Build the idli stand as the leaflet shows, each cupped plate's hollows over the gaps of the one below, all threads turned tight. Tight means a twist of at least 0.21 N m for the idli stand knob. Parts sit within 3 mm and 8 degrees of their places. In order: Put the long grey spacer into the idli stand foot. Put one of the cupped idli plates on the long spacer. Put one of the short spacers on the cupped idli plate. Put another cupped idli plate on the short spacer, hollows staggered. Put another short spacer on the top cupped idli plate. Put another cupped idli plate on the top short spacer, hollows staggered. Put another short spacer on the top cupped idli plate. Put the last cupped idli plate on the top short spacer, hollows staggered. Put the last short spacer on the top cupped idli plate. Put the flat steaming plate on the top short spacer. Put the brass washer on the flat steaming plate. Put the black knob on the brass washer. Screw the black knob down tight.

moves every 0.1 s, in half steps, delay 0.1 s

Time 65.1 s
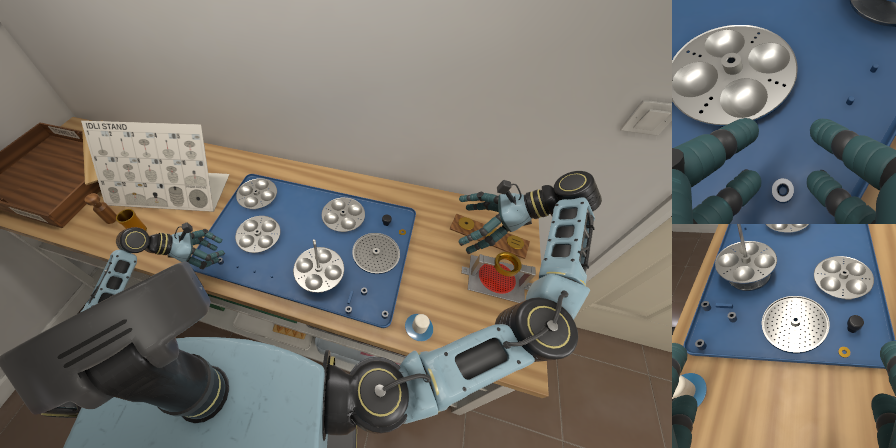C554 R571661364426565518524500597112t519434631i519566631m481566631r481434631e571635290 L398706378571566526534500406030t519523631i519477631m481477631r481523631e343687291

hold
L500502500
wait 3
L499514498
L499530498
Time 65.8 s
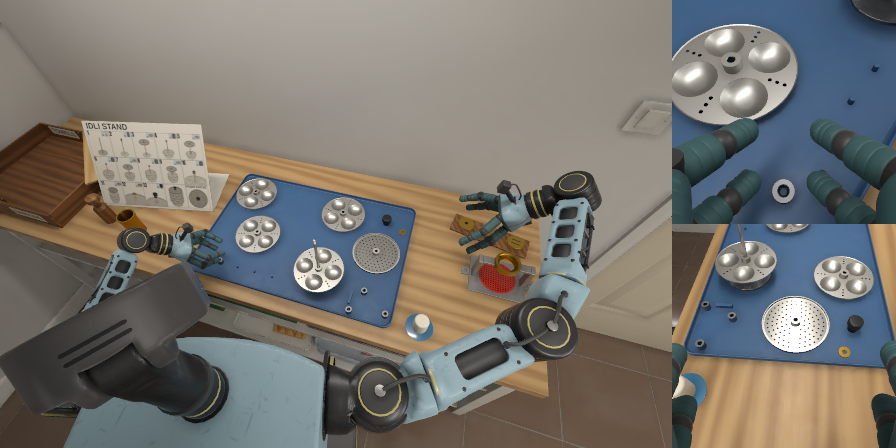C554 R571661364426565518524500597112t519434631i519566631m481566631r481434631e571635290 L399707379571566526534500406030t519523631i519477631m481477631r481523631e344687291

L499540498
L499542498
L499538496
L500532496
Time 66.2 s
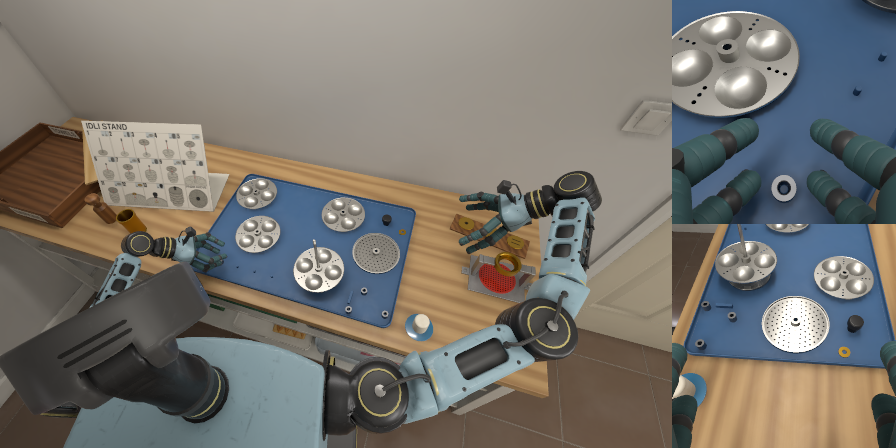C554 R571661364426565518524500597112t519434631i519566631m481566631r481434631e571635290 L399713379571566526534500406030t519523631i519477631m481477631r481523631e345688290

L499522496
hold
hold
hold
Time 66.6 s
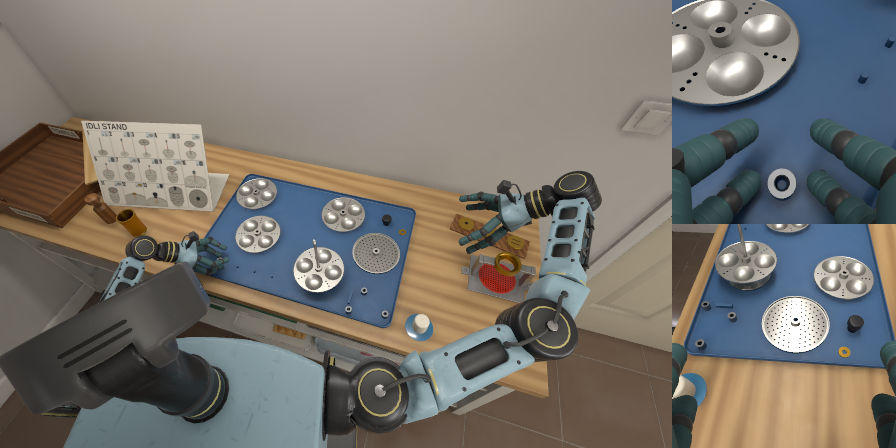C554 R571661364426565518524500597112t519434631i519566631m481566631r481434631e571635290 L399717378571566526534500406030t519523631i519477631m481477631r481523631e345689289

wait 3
L497498499
hold
hold
L499498498m500511500r500490500
Lm500516496r500484496
Lm500516495r500484495
Lm500516493r500483493
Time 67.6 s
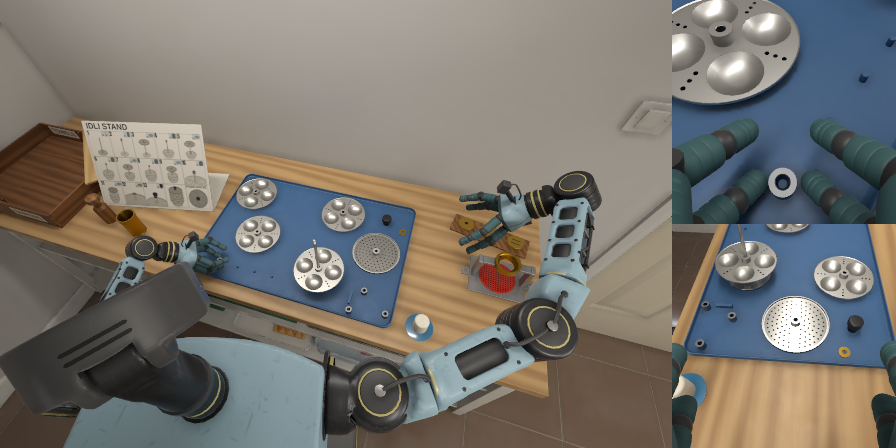C554 R571661364426565518524500597112t519434631i519566631m481566631r481434631e571635290 L399716378571566526534500406030t519523631i519477631m481485630r481516631e345689289

Lm500517492r500483492
hold
hold
hold
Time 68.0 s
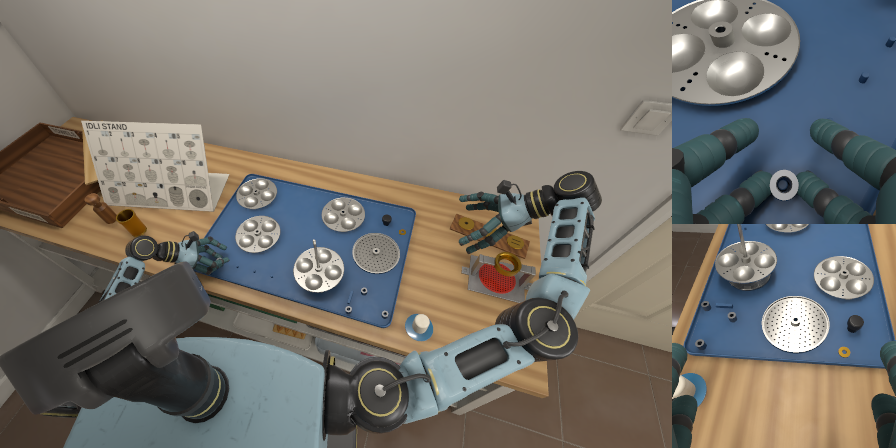C554 R571661364426565518524500597112t519434631i519566631m481566631r481434631e571635290 L399716378571566526534500406030t519523631i519477631m481487630r481514630e345689289

hold
L499474498
L503446497
L523418493
L551402488
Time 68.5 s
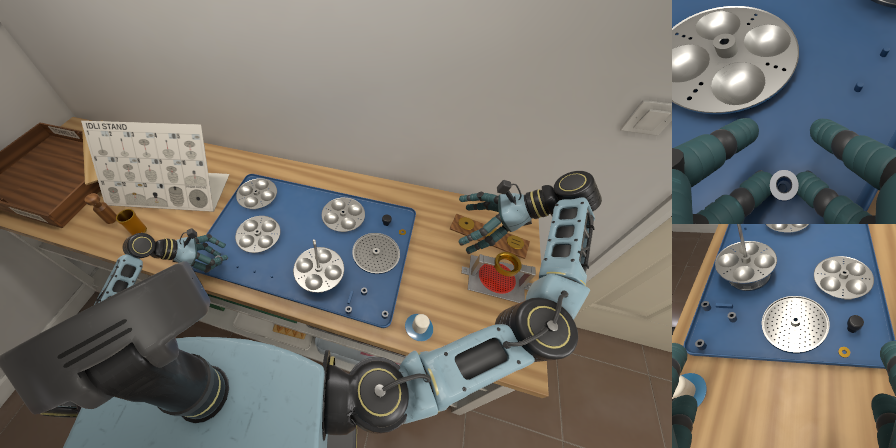C554 R571661364426565518524500597112t519434631i519566631m481566631r481434631e571635290 L399711378571566526534500406030t519523631i519477631m481487630r481514630e345688290

L577398483
L595400480
L606406476
L613412475
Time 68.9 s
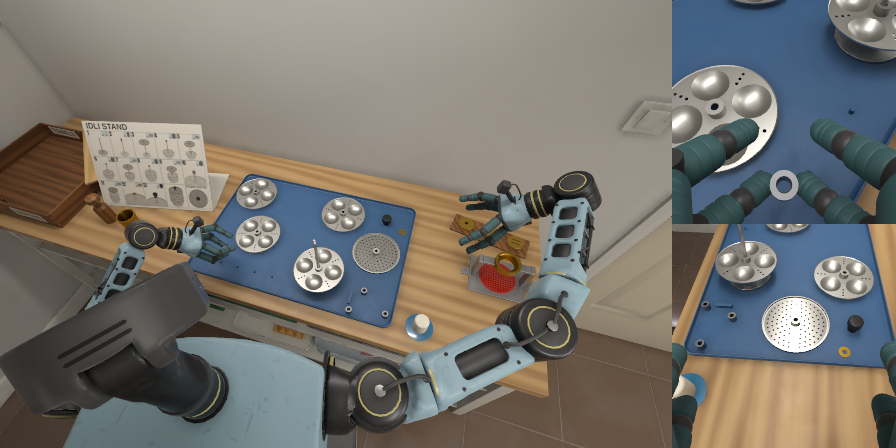C554 R571661364426565518524500597112t519434631i519566631m481566631r481434631e571635290 L412695376570566526534500406030t519523631i519477631m481487630r481514630e345686295

L615414474
L616416474
L618420473
L620422472
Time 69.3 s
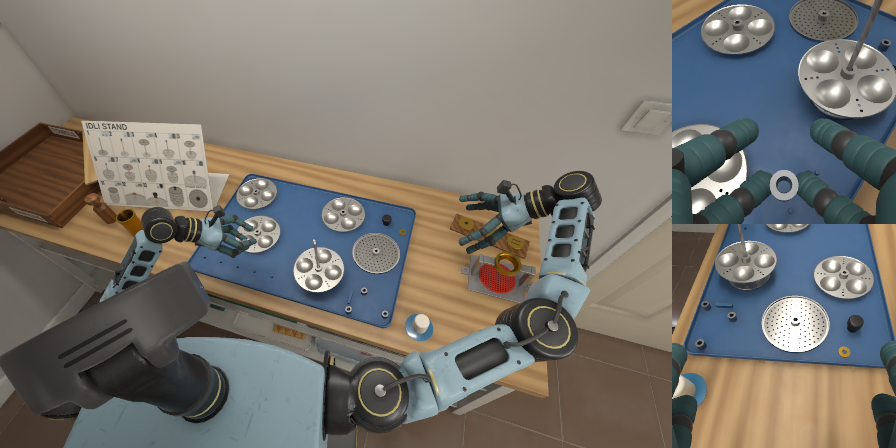C554 R571661364426565518524500597112t519434631i519566631m481566631r481434631e571635290 L434679371570566526534500406030t519523631i519477631m481487630r481514630e353686309

L622426472
L625430473
L626438472
L625448473
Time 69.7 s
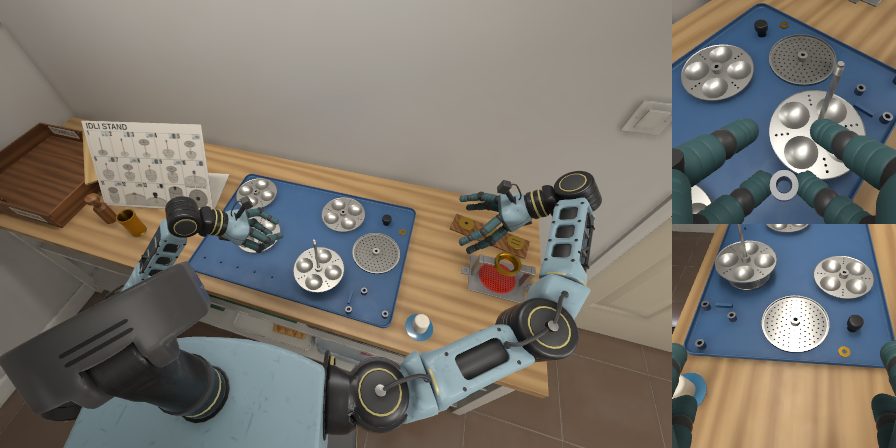C554 R571661364426565518524500597112t519434631i519566631m481566631r481434631e571635290 L452669367570566526534500406030t519523631i519477631m481487630r481514630e363683320

L612466473
L590484478
L558496484
hold
